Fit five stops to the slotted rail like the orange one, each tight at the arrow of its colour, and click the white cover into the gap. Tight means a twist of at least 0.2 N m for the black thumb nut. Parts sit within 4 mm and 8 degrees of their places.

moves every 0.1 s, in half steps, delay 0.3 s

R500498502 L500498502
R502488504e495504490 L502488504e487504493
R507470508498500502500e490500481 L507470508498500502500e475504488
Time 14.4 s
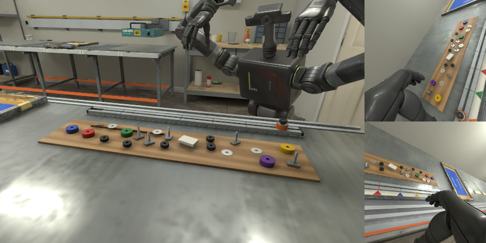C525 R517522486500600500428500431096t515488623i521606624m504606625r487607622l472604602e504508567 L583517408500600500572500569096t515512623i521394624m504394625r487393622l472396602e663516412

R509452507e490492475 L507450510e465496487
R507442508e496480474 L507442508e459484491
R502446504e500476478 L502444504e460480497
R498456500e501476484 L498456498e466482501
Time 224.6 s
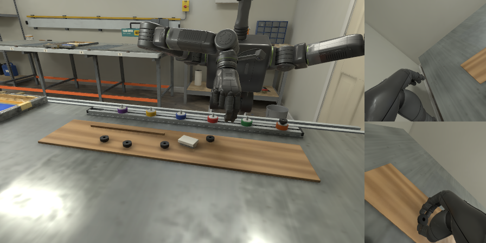C525 R537563398500600500497500400018t515528624i523561626m506562626r490543556l478542551e470512464 L640501396499600500520500598096t515512623i521394624m504394625r487393622l472396602e682509459

R533496536500460498500
R531496536500460498500
R531498534500462500500
R531500534500462500500
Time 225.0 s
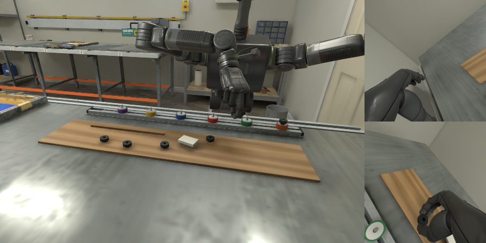C525 R545563405500600500528500404018t515528624i523561626m506562626r490543556l478542551e467513465 L640501396499600500520500598096t515512623i521394624m504394625r487393622l472396602e682509459

R533498536500462500500
R531500536500462500500
R531502534500460500500
R526510528502468498500
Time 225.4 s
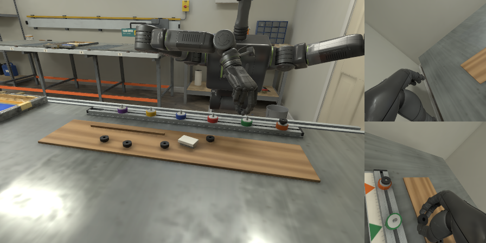C525 R551563412500600500553500415018t515528624i523561626m506562626r490543556l478542551e466515465 L640501396499600500520500598096t515512623i521394624m504394625r487393622l472396602e682510459

R517520519502480498500
R507520512500490500500
R500512506500496500500
hold
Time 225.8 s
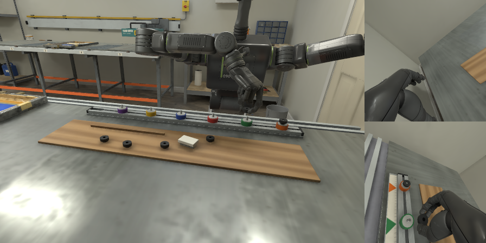C525 R557565417500600500570500429018t515528624i523561626m506562626r490543556l478542551e466518464 L640501396499600500520500598096t515512623i521394624m504394625r487393622l472396602e682510459

R498498502
hold
hold
R500500506
R503502510
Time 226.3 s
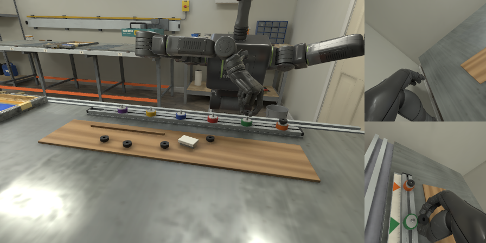C525 R557567418500600500572500430018t515528624i523561626m506562626r490543556l478542551e466519464 L640501396499600500520500598096t515512623i521394624m504394625r487393622l472396602e682509459

R505504512
R505502512
R505504512
R503506510
R501508508
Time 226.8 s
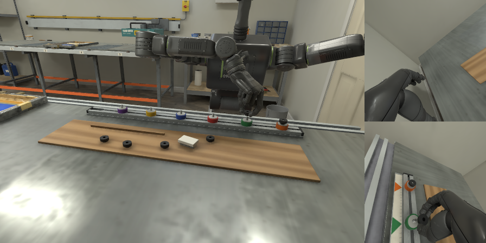C525 R558568419500600500572500430018t515528624i523561626m506562626r490543556l478542551e466519464 L640501396499600500520500598096t515512623i521394624m504394625r487393622l472396602e682509459

R500508506
R500510504
R500510504
R500510502
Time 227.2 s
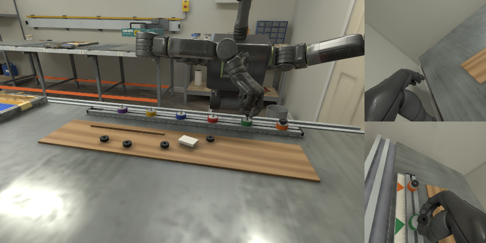C525 R559570421500600500572500430018t515528624i523561626m506562626r490543556l478542551e466520464 L640501396499600500520500598096t515512623i521394624m504394625r487393622l472396602e682509459

R498508502
R498504502
hold
hold
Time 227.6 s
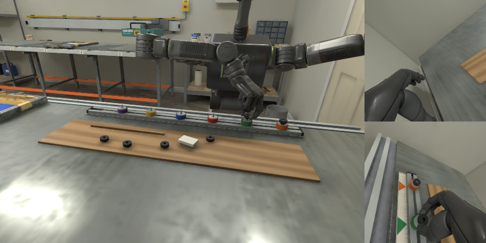C525 R559572421500600500572500430018t515528624i523561626m506562626r490543556l478542551e466522463 L640501396499600500520500598096t515512623i521394624m504394625r487393622l472396602e682509459

R498498502498514500500t501513497i499494498m500493498
R498500502500534500500t502515496i499493498m500493497e514480495
R498500502500562500500
R498500502500584500500m500492497
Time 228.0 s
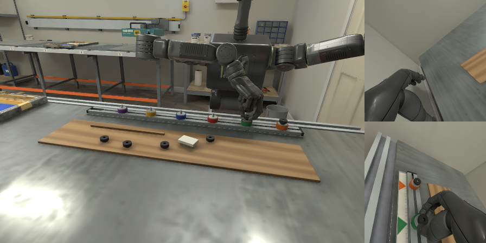C525 R559573421500600500571500430018t514528624i523561625m506562626r490543556l478542551e466521463 L640501396499600500520500598096t515512623i521394624m504394625r487393622l472396602e682509459

R500498502500596500500
R500500502500602500500
R500500502500604500500
R498498502500604502500
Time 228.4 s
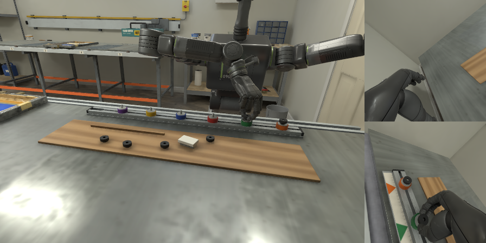C525 R559573421501600500532500405018t514529624i524561625m506562625r490543556l478542551e475515460 L640501396499600500520500598096t515512623i521394624m504394625r487393622l472396602e682510459

R498500502500604502500e598490472
R498500504500602502500e599474484
R498498502500604500500
R498498502502604500500e577518484
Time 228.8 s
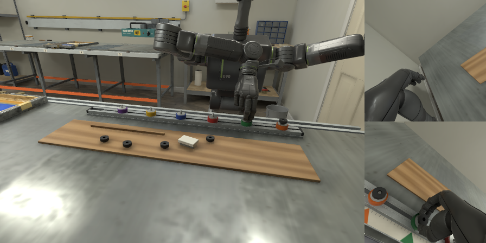C525 R559573420501600500461500408018t514529624i524561626m506562626r490543556l478542551e493512454 L640501396500600500520500598096t515512623i521394624m504394625r487393622l472396602e682510459

R498500502502604500500
R498500504502604500500e564514493
R498500504500604500500e560488503
R498498504500602500500e555484506
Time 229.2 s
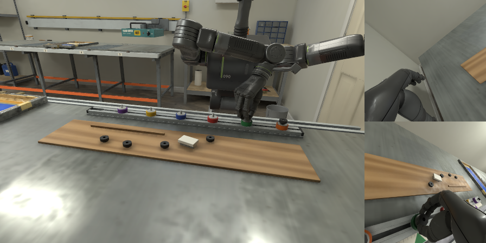C525 R558573420500600500410500457018t514528624i524561626m506562626r490543556l478542551e508513451 L640501396499600500520500598096t515512623i521394624m504394625r487393622l472396602e682509459

R498498504500604500500e543490507
R498500504500598498500e530500502
R498498502500566498500t504515496
hold
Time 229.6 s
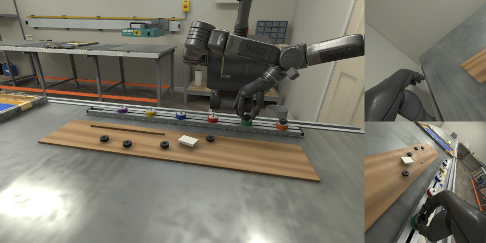C525 R558573421500600500404500529018t514528624i524561626m506562626r490543556l478542551e518511452 L640501396500600500520500598096t515512623i521394624m504394625r487393622l472396602e682509459

hold
R498498502500500500500
hold
hold
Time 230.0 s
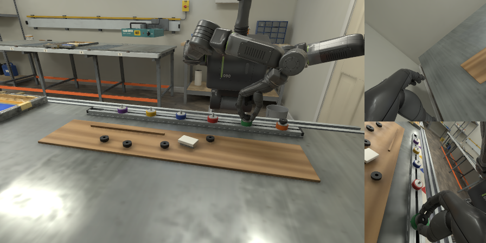C525 R558573421500600500422500563018t515528624i524561626m506562626r490543556l478542551e520511452 L640502396500600500520500598096t515512623i521394624m504394625r487393622l472396602e682509459

R498500502500496500500t501508498i499496498m500496498
R498500502500492500500t500501500i500499500m500499500
R498498502500490500500t500499500i500501500m500501500
R500498502500484500500t500499500i500502500m500502500
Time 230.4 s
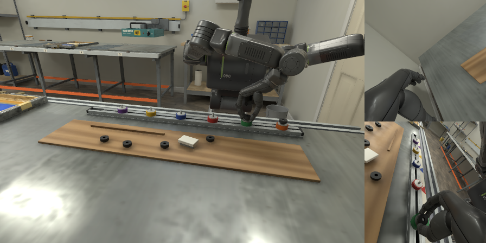C525 R558573421500600500422500562018t515528624i524561625m506562625r490543556l478542551e520511452 L640501396499600500520500598096t515512623i521394624m504394625r487393622l472396602e682509459

R498500502500450500500t500498500i500502500m500502500e494498500
R500500502500414500500t500498500i500503500m500503500e478500500
R498498504500394500500t500495500i500507500m500506500r500499502l500499501e464504497
R498496502498390500500t500497500i500506500r500498506l501498505
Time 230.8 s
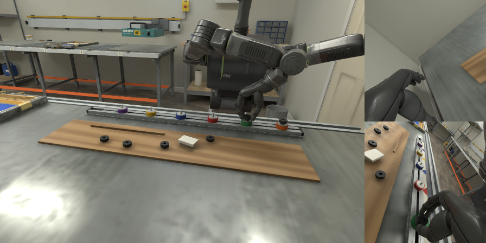C525 R558573421500600500412500548023t515526625i524563625m506564626r490543556l478542551e519511452 L640502396499600500520500598096t515512623i521394624m504394625r487393622l472396602e682509459

R500496502498390500500t500499500r500499504l500499503e446490504
R500496504500392500500t500501500i500501500m501501500r500498506l501498505
R500498502500392500500r500499505l501499504
R498498502500390500500t500501500l501499504e423478518
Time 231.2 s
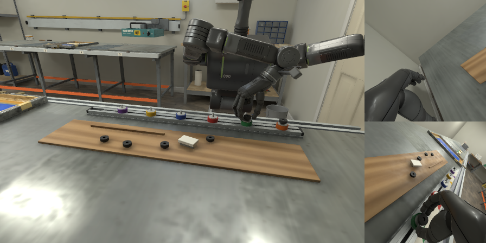C525 R558573421500600500404500473032t515522625i524570626m506570626r490542560l478540554e510509452 L640501396499600500520500598096t515512623i521394624m504394625r487393622l472396602e682509459

R498498502500390500500
R498496504500390500500r500500501l500500501
R498496502500392500500l500500501
R498498502500390500500
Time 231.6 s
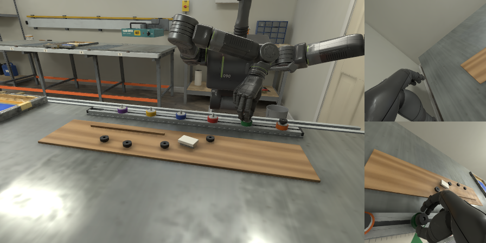C525 R559573421500600500450500413031t515524625i524570626m507570626r490540565l479539559e495506455 L640502396499600500520500598096t515512623i521394624m504394625r487393622l472396602e682509459

R498498502500392498500e410526533
R498498502500394498500
R498498500500406498500
R498498500500414498500
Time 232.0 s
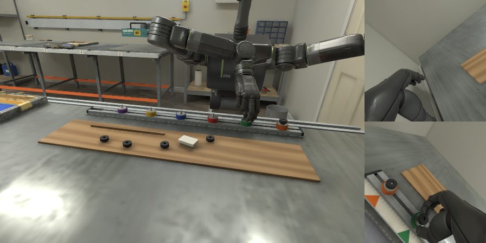C525 R559573421499600500525500403031t515524625i524570626m507570626r490540566l479539560e476510461 L640501396499600500520500598096t515512623i521394624m504394625r487393622l472396602e682509459

R498498500500426498500
R498496500500458498500
R498498500
hold
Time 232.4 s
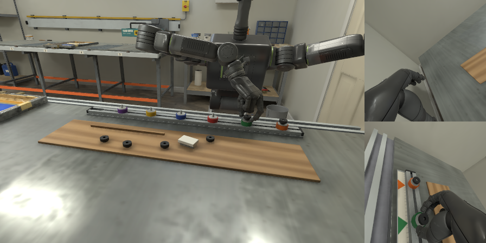C525 R559573421500600499577500436031t515524625i524570626m507570626r490540566l479539560e467516464 L640501396499600500520500598096t515512623i521394624m504394625r487393622l472396602e682510459

hold
R498498502500504500500t500505500i500495500m500495500
R498498502500508500500t500506500i500494500m500494500
R498498502500510500500t500506500i500494500m500494500
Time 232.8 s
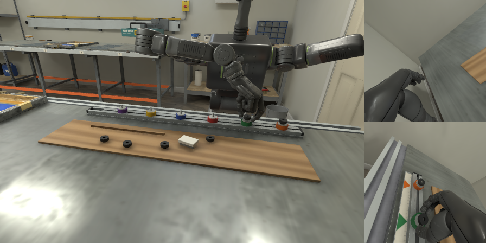C525 R559573421500600499581500441031t515524625i524570626m507570626r490540566l479539560e466517465 L640501396499600500520500598096t515512623i521394624m504394625r487393622l472396602e682510459

R498498502500510500500t499505500i500494500m500494500
R498498502500514500500t499500500i500496500m500499500
R498500502500522500500t500506498i499497499m499496498
R498500502500546500500t501512496i499496498m499494497r500500497l500500498
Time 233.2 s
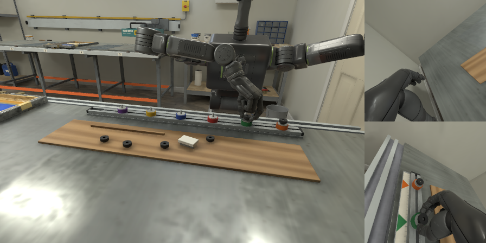C525 R559573421500600500577500436021t515528625i524564626m507565626r490540566l479539560e466516465 L640501396499600500520500598096t515512623i521394624m504394625r487393622l472396602e682510459

R498500502500572500500t502515496i499496498l501500497e531482486
R500498502500590500500t502511497m500495498r500500497
R500498502500600500500r500500497l501501497
R500498502500606500500t502512497i499494499m500494498r500500497
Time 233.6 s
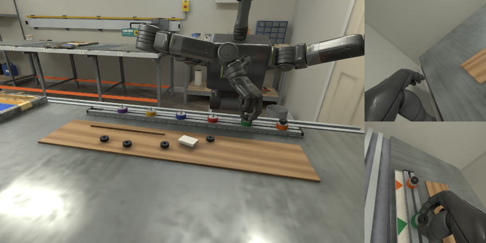C525 R558573421500600500554500416019t514530624i524563625m506564625r490540564l479539558e469513463 L640501396500600500520500598096t515512623i521394624m504394625r487393622l472396602e682510459

R500498500500610500500t503513496i498493498m500493497l500500498
R500498502500610500500t503514496r500500497l500500498e602480470
R498498502500610500500l500500498
R498498502500608502500r500501497l500501498
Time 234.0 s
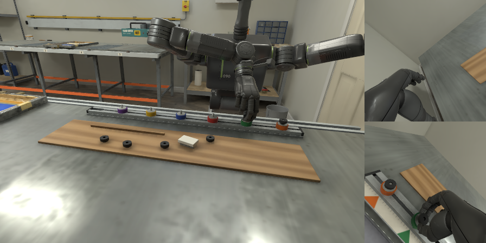C525 R559573421501600500485500401018t515530624i524563625m506564625r490540561l479540555e485509457 L640502396500600500520500598096t515512623i521394624m504394625r487393622l472396602e682510459

R498498502500608502500l500501498e584530475
R500498504502610500500
R500498504502610500500t502514496r500501499l500501499
R498498504502606500500e564504497
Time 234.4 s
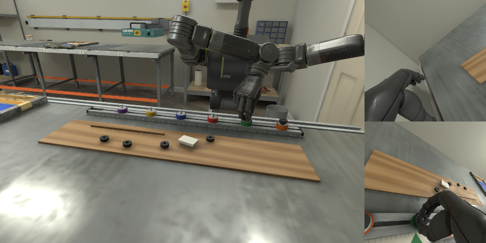C525 R558573420500600499421500439018t515530624i524563625m506563625r490541557l479540552e503509453 L640501396499600500520500598096t515512623i521394624m504394625r487393622l472396602e682510459

R498498504500606500500e562488503
R498498502500606500500r499501499e555486506
R498498502500606500500e540498503
R498498502500580498500
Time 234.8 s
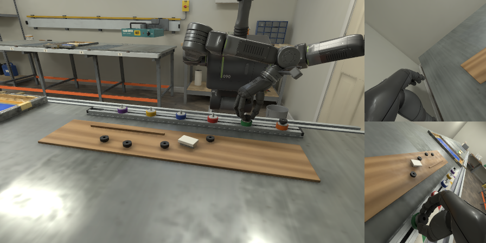C525 R558573421500600500401500511018t515530624i524563625m506563625r490542557l478541551e515511451 L640501396500600500520500598096t515512623i521394624m504394625r487393622l472396602e682509459

R498498502500540498500
hold
hold
hold
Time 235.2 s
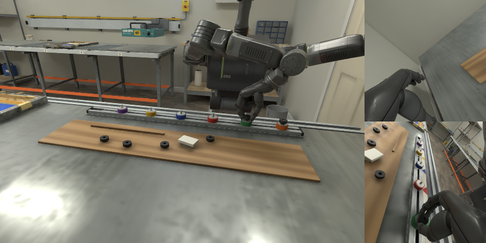C525 R558573420500600500421500562018t515530624i524563625m506563625r490542556l478542551e520512452 L640502396500600500520500598096t515512623i521394624m504394625r487393622l472396602e682510459

R500498502500496500500t501513497m500494498
R498498502500492500500t501506499i500497499m500497499
R498498502500490500500t500499500i500501500m500501500
R498498502500484500500
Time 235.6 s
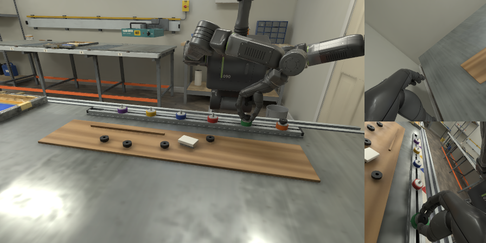C525 R559573421500600500421500561018t515530624i524563625m506563625r490542556l478542551e520512452 L640501396499600500520500598096t515512623i521394624m504394625r487393622l472396602e682510459

R498498504500450500500t500498500i500502500m500502500e498496500
R498498504500414500500t500498500i500502500m500502500e480498500
R498498502498394500500t500496500i500504500m500504500e468502496
R498498502498392500500e456498499
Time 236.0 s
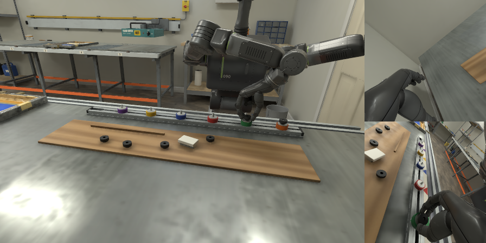C525 R559573421500600500411500546022t515528624i524565625m506565625r490542556l478542551e519511452 L640501396499600500520500598096t515512623i521394624m504394625r487393622l472396602e682509459

R498498502500390500500i500503500r500500501e446506498
R498496502500390500500m500501500r500498503l500499504
R498498502500392500500r500498506l500499503e437478513
R500496502498392500500r500499504l501498506
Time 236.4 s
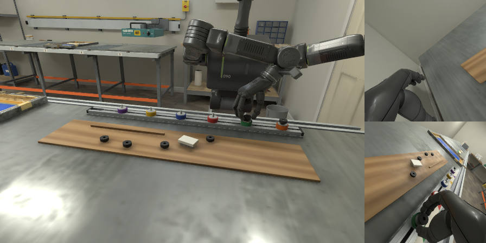C525 R559573421500600500404500472029t515524624i524569625m506569625r490542556l478542551e510511452 L640501396499600500520500598096t515512623i521394624m504394625r487393622l472396602e682509459

R500498504500392500500l501499504
R498498504500390500500r500500502l500500503e405516519
R496498502500390500500l500500502
R496498502500390498500r500500502
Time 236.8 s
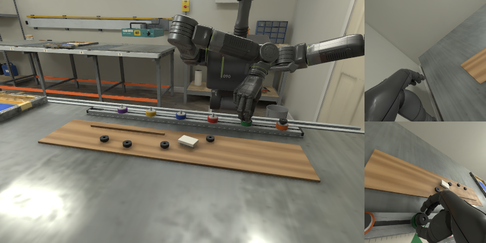C525 R559573421500600500450500413030t515524624i524569625m506569625r490541561l478539557e495507455 L640501396499600500520500598096t515512623i521394624m504394625r487393622l472396602e682509459

R498498502500394498500r500500502
R498498502500396498500r500500502l501500501
R498498500500404498500r500500502
R498498500500410498500
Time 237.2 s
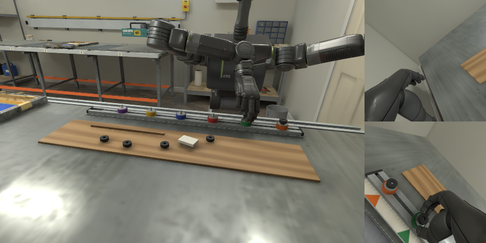C525 R559573421500600500526500403030t515524624i524569625m506569625r490540564l478539559e475513460 L640501396499600500520500598096t515512623i521394624m504394625r487393622l472396602e682509459

R498498500500428498500r500500501
R498498500500458498500e490516503
R498496500
hold
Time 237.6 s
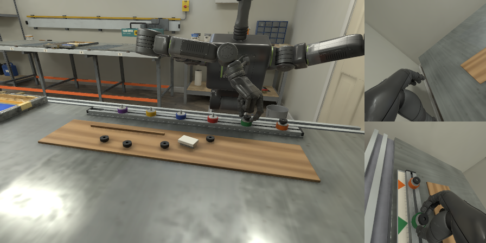C525 R559573421500600500577500436030t515524624i524569625m506569625r490540566l479539560e466519464 L640501396499600500520500598096t515512623i521394624m504394625r487393622l472396602e682510459

hold
hold
hold
R498500502
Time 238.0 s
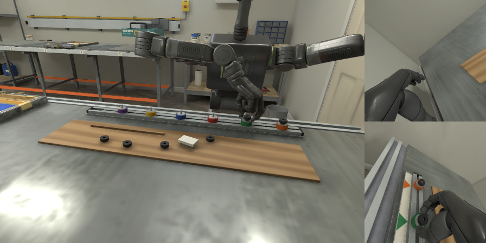C525 R559573421500600500581500441030t515524624i524569625m506569625r490540566l479539560e466519464 L640501396499600500520500598096t515512623i521394624m504394625r487393622l472396602e682510459

R496500502
hold
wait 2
R500498502500504500500t500505500i500495500m500495500
R500498502500508500500
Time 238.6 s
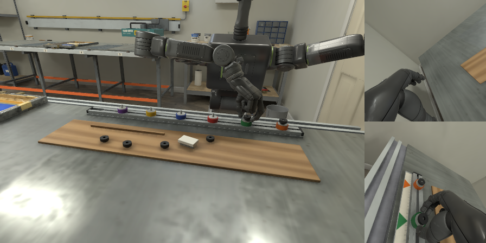C525 R558573421500600500581500441030t515524624i524569625m506569625r490540566l479539560e465519464 L640501396499600500520500598096t515512623i521394624m504394625r487393622l472396602e682510459

R498498502500510500500t500505500i500494500m500495500
R498498504500510500500t500505500i500494500m500495500
R498498502500514500500t499500500i500499500m500495500
R500498502500522500500t500503499i499498499m500499499
R498500502500548500500t501509497i499496498m500497498r500500499l500500499e513490493
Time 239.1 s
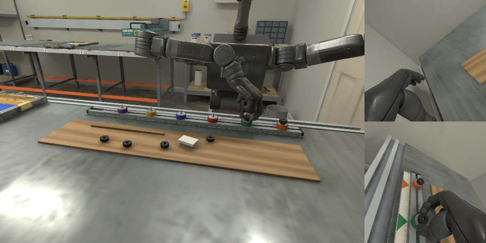C525 R558573421500600500578500437021t515528625i524565626m506564626r490540566l479539560e466519464 L640501396499600500520500598096t515512623i521394624m504394625r487393622l472396602e682510459

R498500504500574500500t502511497i499495498r500500497l500500497
R500498502500594500500l501500497
R500498502500604500500t502510498i499494499m500495498r500500497
R500498502498608500500t503511498i499493499m500494498r500500497l501501498
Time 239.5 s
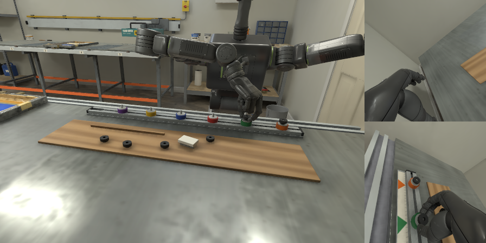C525 R558573421500600500560500420019t514529624i524564625m506563625r490540565l479539559e469516463 L640501396500600500520500598096t515512623i521394624m504394625r487393622l472396602e682510459

R500498502498610502500t503513496i499493498l500500498
R500498502500608502500t503514496m500494497r500500497l500500498
R500498502502608500500i499493498r500501497l500500498
R498498502500610500500l500501498e601480484
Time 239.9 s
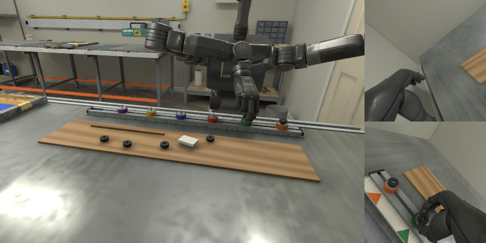C525 R558573421501600500492500400019t514529624i524563626m506563625r490540561l479540556e484511457 L640501396500600500520500598096t515512623i521394624m504394625r487393622l472396602e682510459

R498498502500610502500r500501497l500501498
R498498502500610502500
R500498504502608500500t504514496r500501498l500501498
R498498502502606500500e562522491
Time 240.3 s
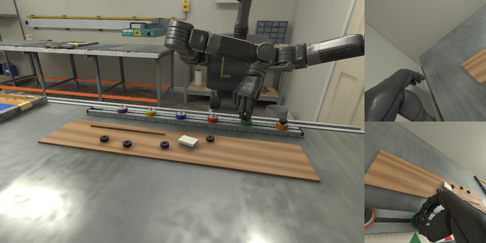C525 R558573421501600499426500433018t514529624i524563626m506563625r490541558l478540553e503509453 L640501396500600500520500598096t515512623i521394624m504394625r487393622l472396602e682509459

R498498502502606500500e556502500
R498498502500606500500e550492504
R498496502498604500500e534498503
R498496502500578500500e524504500
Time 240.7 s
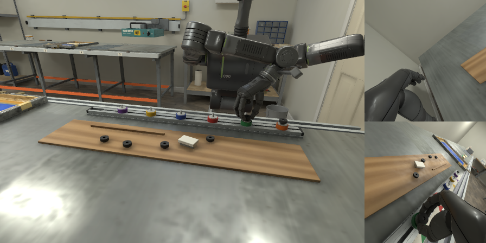C525 R558573421500600500400500504018t515530624i524563626m506563624r490542556l478542551e516512451 L640502396500600500520500598096t515512623i521394624m504394625r487393622l472396602e682509459

R498498502500536500500
Rt503513497m499495499r499501500
Rt502509498i498494498m499496499
hold
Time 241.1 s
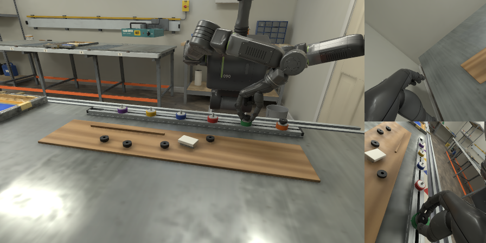C525 R558573421500600500421500561018t515530624i524563626m506563624r490542556l478542551e520511452 L640501396500600500520500598096t515512623i521394624m504394625r487393622l472396602e682509459

Rt502508498i499494498m500497499
R498498502500496498500t501504499i500497499m500499499
R498498502500494498500t501500500i501500500m501500500
R498498502500492500500t500499500i500501500m500501500
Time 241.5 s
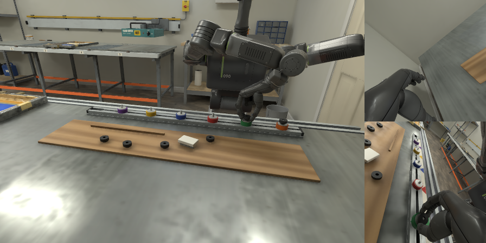C525 R558573421500600500421500562019t515529624i524564626m506563625r489543556l478542551e520511452 L640501396500600500520500598096t515512623i521394624m504394625r487393622l472396602e682509459

R498498504500488500500t500499500i500502500m500502500
R498498504500462500500t500498500i500503500m500503500e494500500
R498498502500424500500t500496500i500504500m500504500e484504497
R498498502500398500500i500504500m500504500e468506496
